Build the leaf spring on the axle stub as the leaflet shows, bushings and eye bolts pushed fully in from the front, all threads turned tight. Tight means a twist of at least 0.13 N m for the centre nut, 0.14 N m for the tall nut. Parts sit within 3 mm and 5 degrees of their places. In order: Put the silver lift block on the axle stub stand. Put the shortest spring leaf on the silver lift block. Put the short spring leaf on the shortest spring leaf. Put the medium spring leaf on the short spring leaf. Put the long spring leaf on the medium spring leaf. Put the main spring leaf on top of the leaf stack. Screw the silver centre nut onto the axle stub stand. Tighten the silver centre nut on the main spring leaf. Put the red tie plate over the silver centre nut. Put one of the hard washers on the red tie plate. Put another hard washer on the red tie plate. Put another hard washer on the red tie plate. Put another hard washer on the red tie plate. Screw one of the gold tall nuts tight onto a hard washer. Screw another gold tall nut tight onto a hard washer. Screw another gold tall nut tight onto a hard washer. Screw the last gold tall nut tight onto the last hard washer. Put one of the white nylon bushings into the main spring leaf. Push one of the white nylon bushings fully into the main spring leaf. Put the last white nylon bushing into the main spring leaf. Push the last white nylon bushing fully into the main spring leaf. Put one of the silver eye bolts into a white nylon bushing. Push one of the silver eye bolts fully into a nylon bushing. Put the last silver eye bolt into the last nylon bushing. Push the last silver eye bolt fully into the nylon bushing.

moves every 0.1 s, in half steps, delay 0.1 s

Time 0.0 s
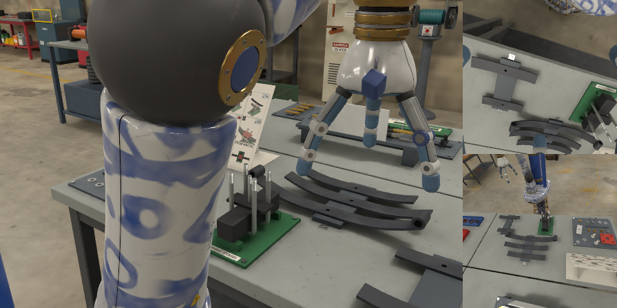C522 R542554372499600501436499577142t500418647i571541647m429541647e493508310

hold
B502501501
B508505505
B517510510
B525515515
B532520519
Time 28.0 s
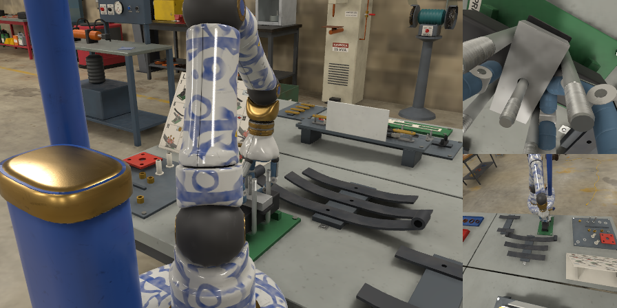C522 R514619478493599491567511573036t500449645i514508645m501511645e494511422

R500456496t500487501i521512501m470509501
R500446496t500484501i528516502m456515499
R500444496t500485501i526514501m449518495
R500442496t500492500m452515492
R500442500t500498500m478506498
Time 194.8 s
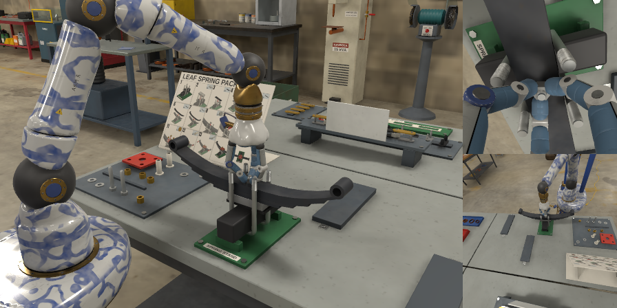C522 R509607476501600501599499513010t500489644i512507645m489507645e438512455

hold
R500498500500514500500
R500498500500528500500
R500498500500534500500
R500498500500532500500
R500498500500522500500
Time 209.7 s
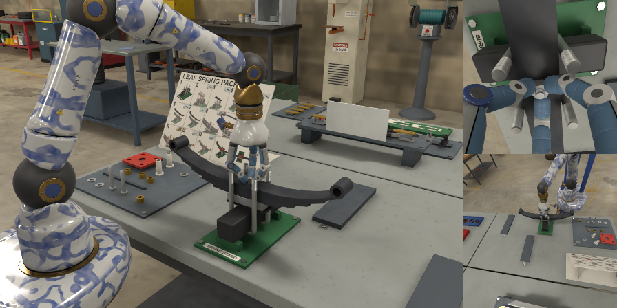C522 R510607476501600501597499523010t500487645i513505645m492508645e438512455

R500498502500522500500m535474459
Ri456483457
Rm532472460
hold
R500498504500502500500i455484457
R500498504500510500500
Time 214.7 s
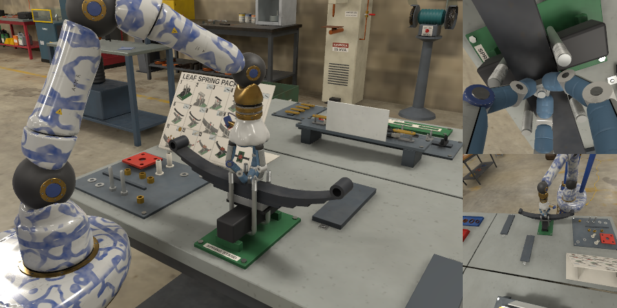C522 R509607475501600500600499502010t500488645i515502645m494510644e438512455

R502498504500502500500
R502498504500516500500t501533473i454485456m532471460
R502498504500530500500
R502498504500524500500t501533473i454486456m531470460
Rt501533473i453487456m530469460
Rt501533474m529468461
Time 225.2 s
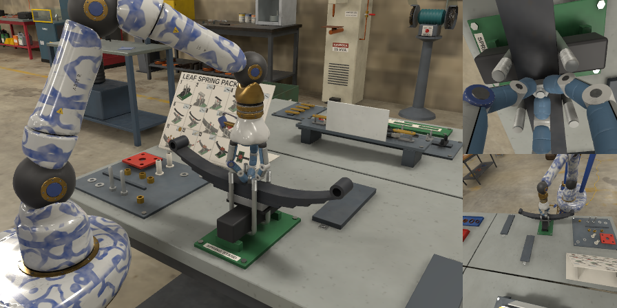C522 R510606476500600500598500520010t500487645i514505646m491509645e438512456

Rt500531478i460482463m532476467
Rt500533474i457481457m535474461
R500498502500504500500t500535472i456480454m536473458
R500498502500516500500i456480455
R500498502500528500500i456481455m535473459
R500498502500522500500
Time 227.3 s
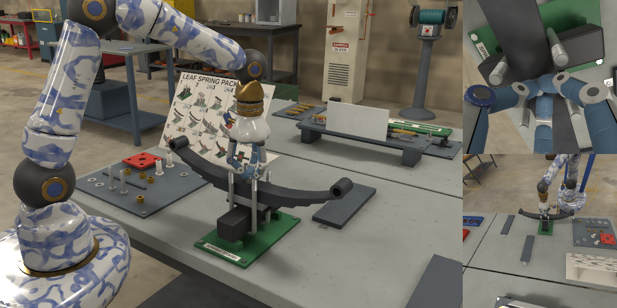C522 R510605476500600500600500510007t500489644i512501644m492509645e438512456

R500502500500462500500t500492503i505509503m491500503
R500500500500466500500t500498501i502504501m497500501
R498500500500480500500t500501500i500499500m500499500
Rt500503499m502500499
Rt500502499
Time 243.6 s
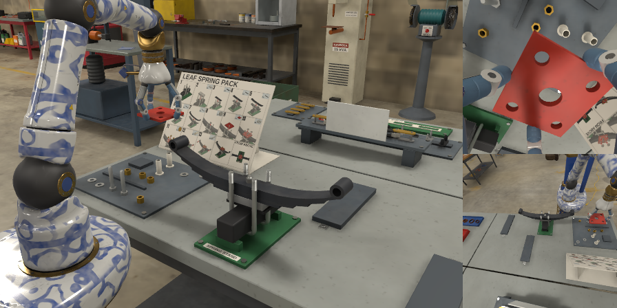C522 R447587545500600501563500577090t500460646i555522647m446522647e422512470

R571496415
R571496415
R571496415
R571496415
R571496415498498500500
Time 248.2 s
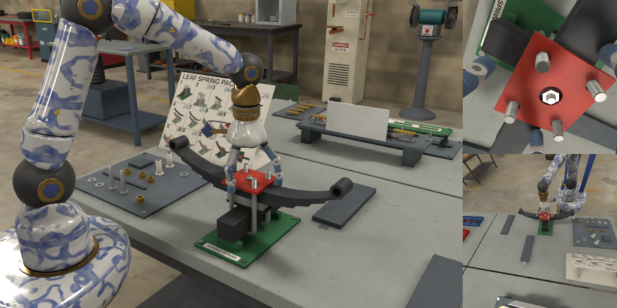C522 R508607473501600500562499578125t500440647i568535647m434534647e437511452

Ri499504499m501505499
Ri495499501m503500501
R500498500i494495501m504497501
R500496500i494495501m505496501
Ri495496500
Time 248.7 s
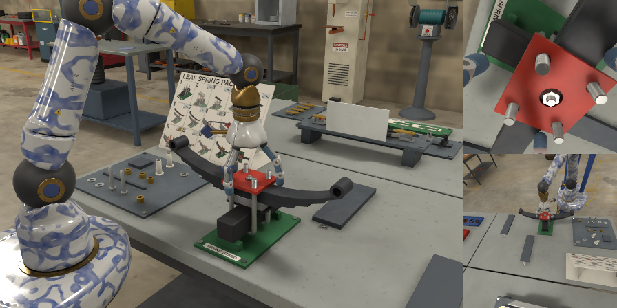C522 R507607473500600500562500578127t500436646i565538646m435538646e437511453

hold
Rm502498500
Rm502498500
R500496500i499498501m502498500
R500476500m502499500
R500456500i499498501
R500446500i498499500m502499500
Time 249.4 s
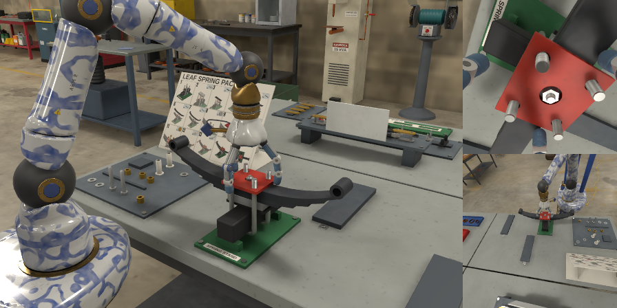C522 R507605473500600500563500578120t500436647i561535647m440534647e437510452

R500450500i497499500m503499500
R500468500i497499500m504498500
R500488500i497498500
Ri497498500
hold
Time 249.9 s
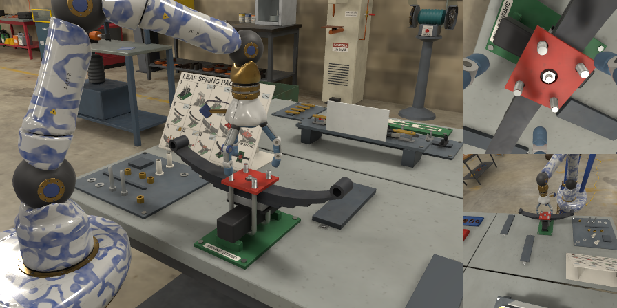C522 R507595473501600500562500578114t500436647i558533647m444533647e434509450

hold
Rt500497501i502501501m498501501
Rt500491501i507504501m493504501
Rt500486500i512507500m488507500
Rt500486499i512507499m488507499
Ri508505499m492505499
hold
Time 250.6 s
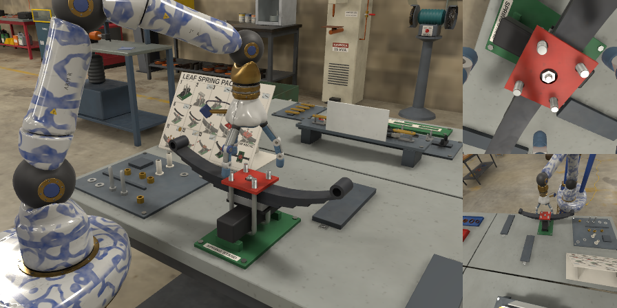C522 R507595473500600500562500578139t500422647i567539647m433539647e434509451

hold
hold
R497486506t500505500i497498500m503498500
R495476512500502500500t500511500i493496500m508495500
R492474521500504500500t500512500i490494500m511494500
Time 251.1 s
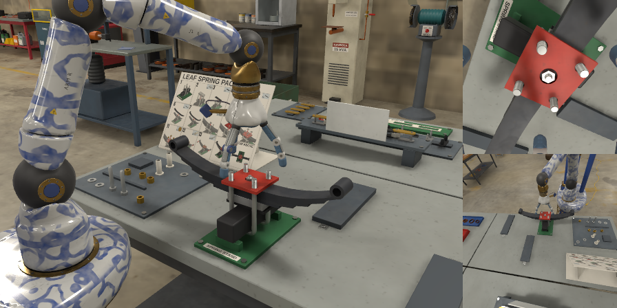C522 R507594474500600500562500578142t500420646i570541647m430541646e434509450

R489478529500504500500t500510500i490494500m510494500
R485484545500506500500t500507500i490494500m510494500
R480492554500506500500t500505500i490495500m510494500
R478496560500506500500t500504500i490494500m510494500
R478496562500508500500t500505500i490494500m510494500
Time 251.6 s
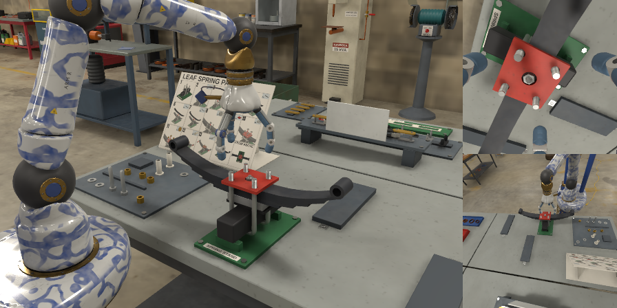C522 R504589483501600499566500575111t500435647i555532647m446531647e432509452

R476496562500508500500t500507500i490494500m510494500
R476496562502508500500t500508500i490494500m510494500
R478494562502506500500t500509500i490494497m510494496
R477494564500506500500t500509500i490494492m510494492
R477496564500508500500t500509500i490494489m511494488
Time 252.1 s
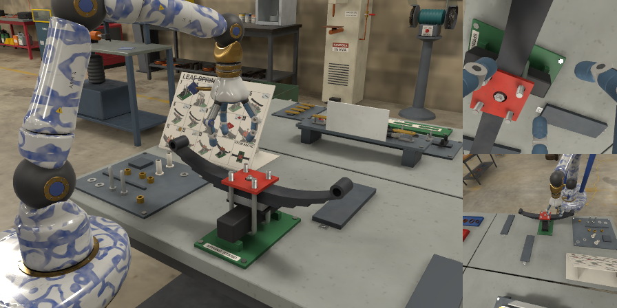C522 R498588499501600500571500571081t500445647i540523646m461522646e432510456

R476496562502508500500t500509498i490494489m510494490
R476496562502506500500t500511493i490495493m509495494
R476496562500506500500t500512489i497498496m503498497
R478500562500508500500t500512489i498499499m502499499
R478502562502508500500t500511492i498499499m502499499
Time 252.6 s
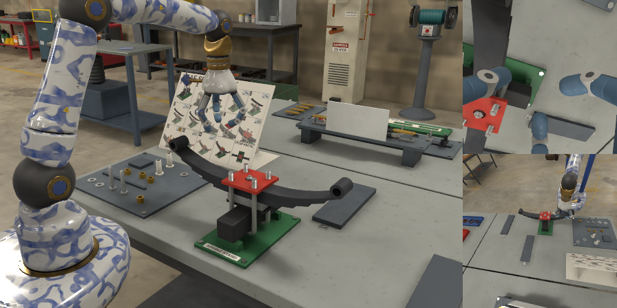C522 R491587516500600499575500566047t500462640i525514633m475514633e432512463

R478506562502508500500t500507497i499500500m501500500
R478508562500508500500t500500503i494496497m506496497
R478512562500508500500t500493503i499499500m501499500
R476518560502508500500t500499499
R478526556502510500500t500505497
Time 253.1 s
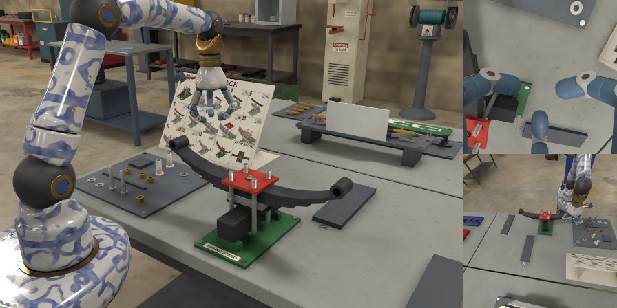C522 R485589532500600499580500560037t500469636i521512631m479512631e434516472

R481532552500510500500t500513494i493496496m507496496
R481538550500510500500t500504498i500500501m500501500
R483542547502510500500t500499500i501501501
R484546541502510500500
R486552535502510498500m498501501
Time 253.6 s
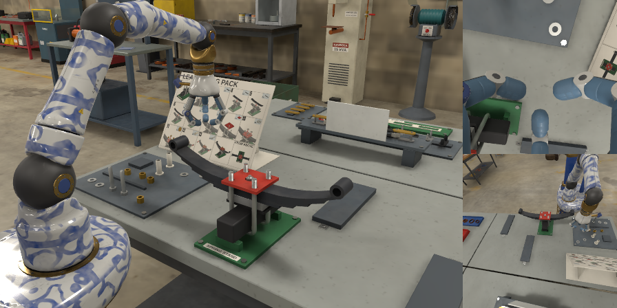C522 R480597546500600499585501552032t500476632i521512632m480512631e435522481

R489556529500510498500
R492560523500510500500
R494562519502510500500
R494562516502508500500
R495562510500508500500
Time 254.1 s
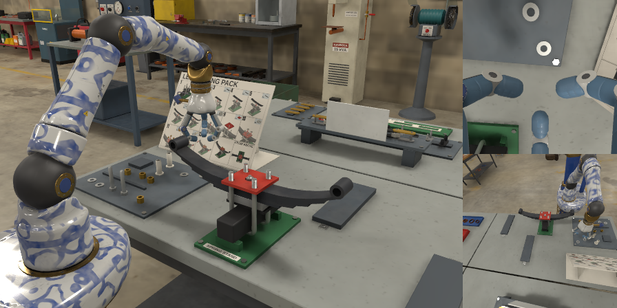C522 R477613554500600500590500544036t500474632i522513632m478513632e436528489

R497562506500508500500
R500556504502506500500
R498548502502504500500
R500540500500504498500
R500534500
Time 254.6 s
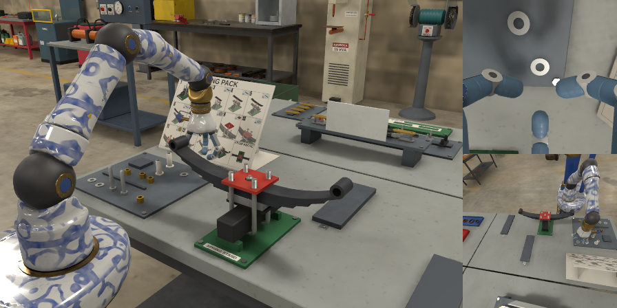C522 R477628555500600500592500538036t500474632i522513632m478513632e437533494

R500520500e495508508
Re496502504
hold
hold
R498520500
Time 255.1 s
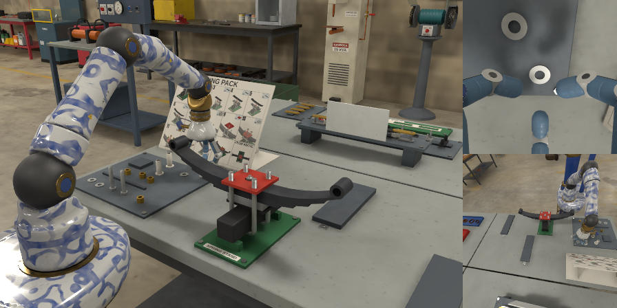C522 R477632556500600500593500537036t500474632i522513632m478513632e437534495

R498540502
R498544502
R498534502
R498524500
R498518502
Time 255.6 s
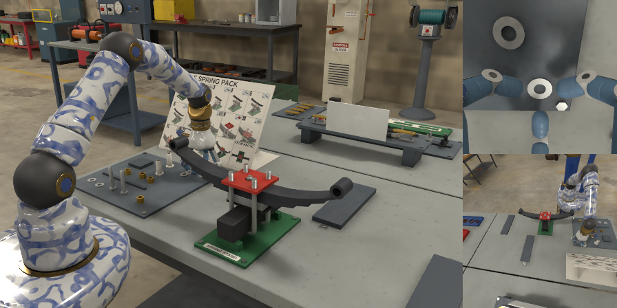C522 R476640556500600499593500537036t500474632i522513632m478513632e438538498

hold
R500502500
hold
Rt500506500i496497500m504497500
R500500500
Rt500505500i496497500
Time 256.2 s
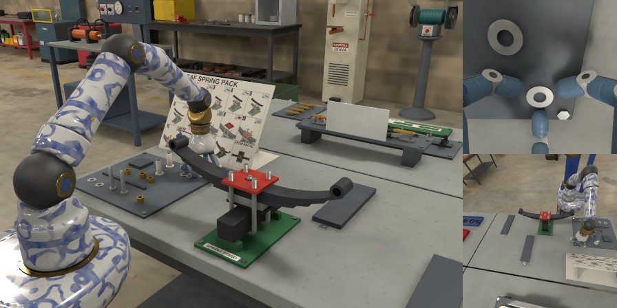C522 R476643556500600500593500537034t500475633i522513633m479513632e438539499

Rt500503500i496498500m504498500
Rt500503500i496498500m504498500
Rt500503500i496498500m504498500
Rt500504500i496498500m504498500
Rt500500499i499499499m501499499
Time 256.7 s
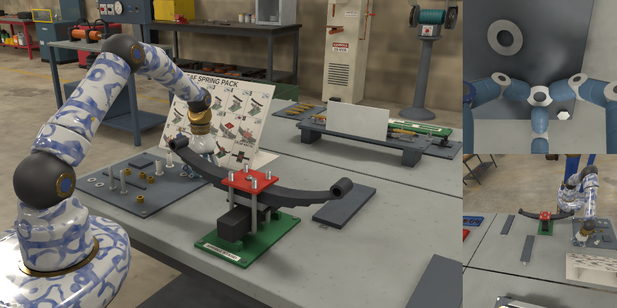C522 R476643556500600500593500537021t500481633i516509633m484509633e438539499

Rt500501498i496498497m504498497
Rt500502497i495497496m505497496
Rt500503498i495498497
hold
hold
R500490500
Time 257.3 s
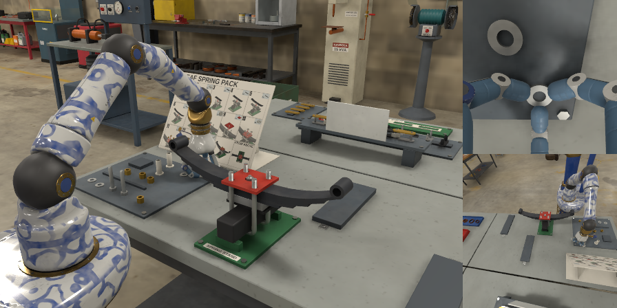C522 R476643556500600500593500537020t500481632i516508633m484509632e438539499

R500482500
R500474500
R502466498500496502500
R505446490500488502500
R512428479500482500500
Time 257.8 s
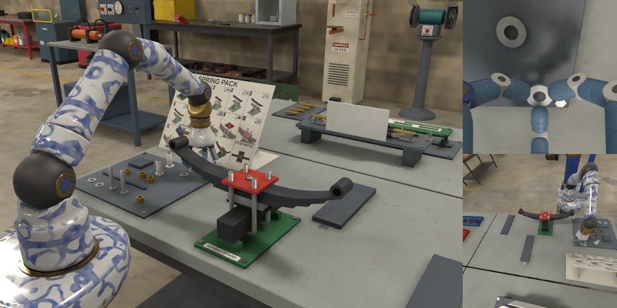C522 R476637556500600500592500539020t500481632i516508633m484509632e438537497

R525420456500478500500
R537426435500476500500
R544442420500476502500
R549454413500476502500
R552462409498478500500
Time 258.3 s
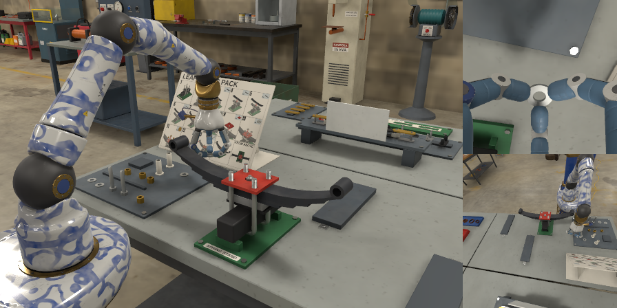C522 R484619541500600501582500557020t500481632i516508633m484509632e438525484

R552462407498478500500
R550462409498478500500
R552462409498478502500
R552462409498478502500
R552464409500478500500
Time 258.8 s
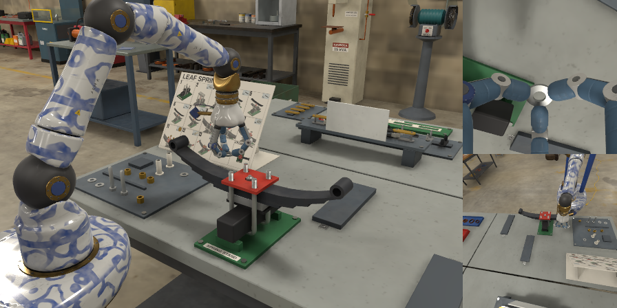C522 R498609517500600500568500573020t500481632i516508633m484509632e441518470

R552464407500478500500
R552462407498478500500
R552462409498478500500
R550464409500478500500
R550464409500478500500t500502499i494498497
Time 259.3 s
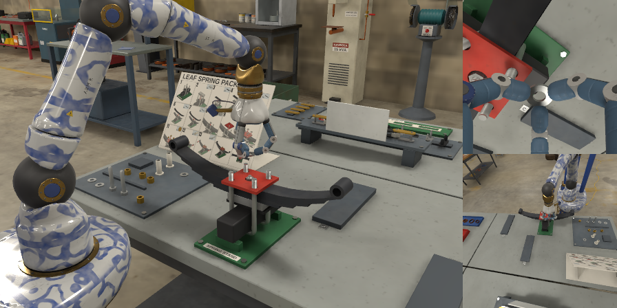C522 R512599493500600500552500585020t500481632i516508633m484509632e442514459

R547470414498480500500
R534498439498484500500
R519526468498488500500
R507524489500492500500
R500510496
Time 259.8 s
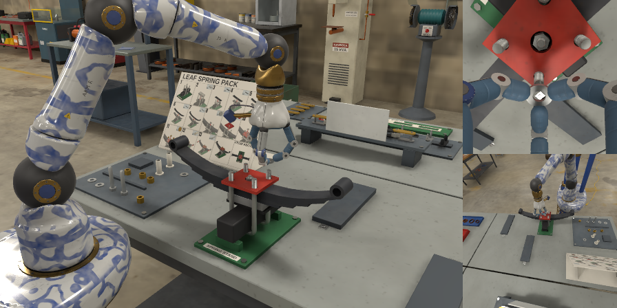C522 R520598477500600500538500592020t500481632i516508633m484509632e446515453

hold
hold
R500514502
R500526502
R500528502
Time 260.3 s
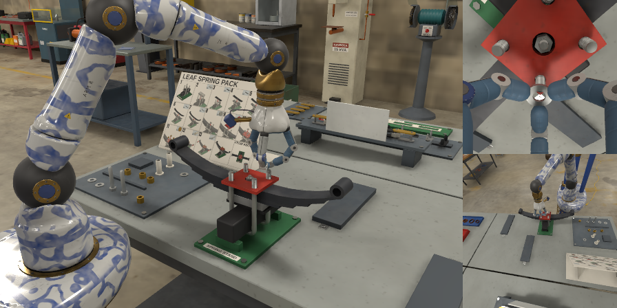C522 R520601477500600500538500593020t500481632i516508633m484509632e447515453

R500520502
hold
hold
hold
R500508500
R500516500
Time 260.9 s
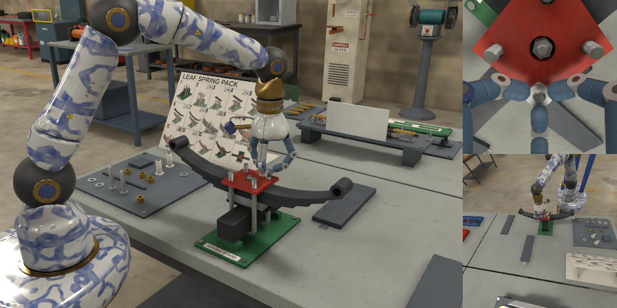C522 R520604477500600500538500593020t500481632i516508633m484509632e448516454

R500518500
R498516500t500502500i496499498m504498498
R498510500t500501500i499500499m501499499
Rt500499500i501500500m499500500
Rt500498499i502501500m499501500
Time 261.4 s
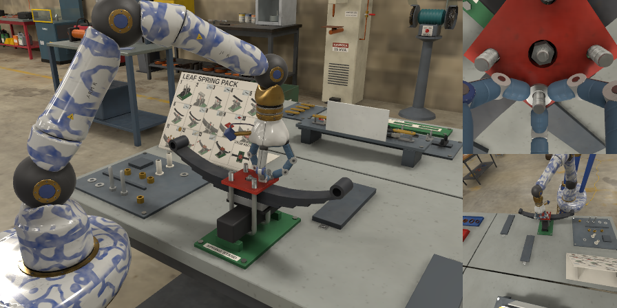C522 R520608477500600500538500593020t500481633i515508633m484509633e449516454

Rt500497499i503501500m498501500
Rt500497500i503502500m497502500
Ri503502500m497502500
hold
hold
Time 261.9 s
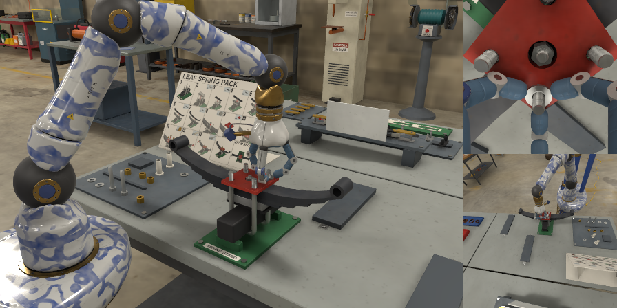C522 R520608477500600500538500593027t500477632i519510632m481510632e449516454

Ri501501500
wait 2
R500476500
R500452502t500497500i502501500m497502500
R493436509498502500500i502502500
R486436521498504500500
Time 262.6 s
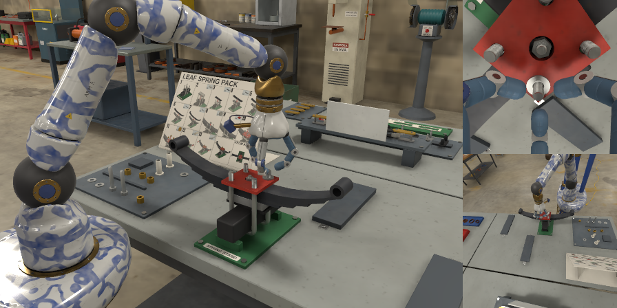C522 R520601477500600500538500592032t500476632i521512633m479512633e448515454

R465454549500506500500i501501500
R446476575500506500500
R437492590500506500500
R434498594500506500500
R434500592500506500500
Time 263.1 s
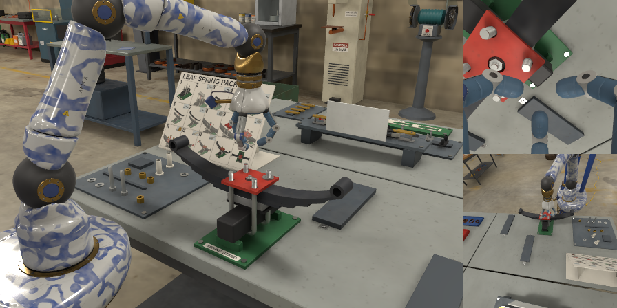C522 R508593494501600499543500590036t500474632i522513633m477513633e440513456

R434500592502506502500
R436500592502506502500
R437500590500506500500
R434500592500506500500
R432500592502506500500
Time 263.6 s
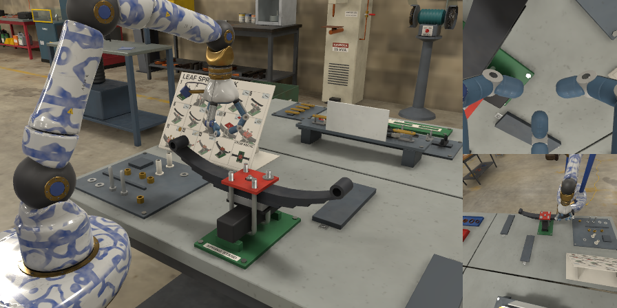C522 R491593518500600499548501588036t500474632i522513633m477513633e435513462

R434502592502506500500
R435506590500506500500
R437516590500506500500
R439528588502508500500
R442546580502508500500
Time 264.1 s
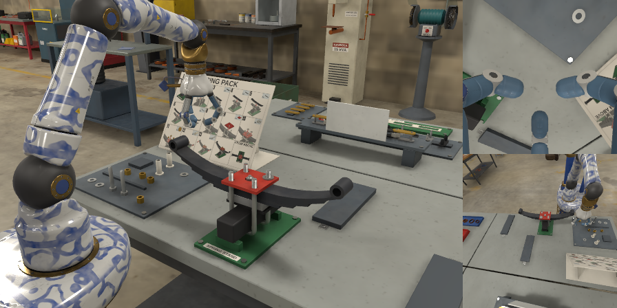C522 R474595542500600499553501585036t500474632i522513633m477513633e433516473

R447560571502508500500
R458578560502508500500
R467592547502508500500
R479602530502508500500
R486602519502506500500
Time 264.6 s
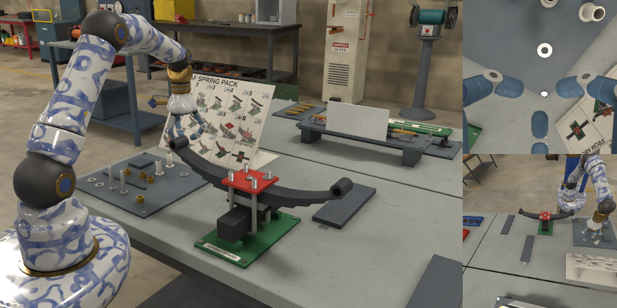C522 R462615558500600499559501580036t500474632i522513633m477513633e432525487

R493586507502504500500
R498566502
R500534500500502500500
R500512498
hold
